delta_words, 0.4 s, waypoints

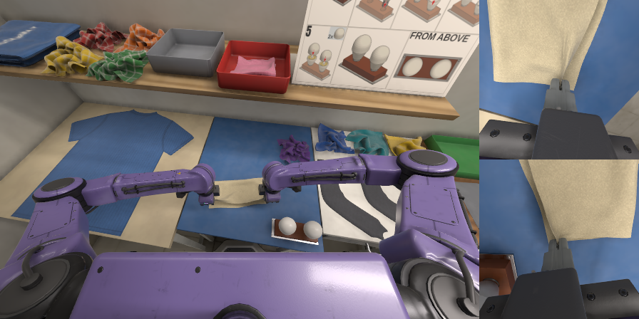R 119 664 231, 0 100 0, -7 0 100, 2. L -122 664 222, 0 100 0, 7 0 -100, 2. Base. Head 0 57. Camera 695, 0 84 54, 100 0 0

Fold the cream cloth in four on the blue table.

R right 3 down 2 near 4 tipaway 0 open 40 L left 1 down 2 near 6 open 40 B500500500 E501500
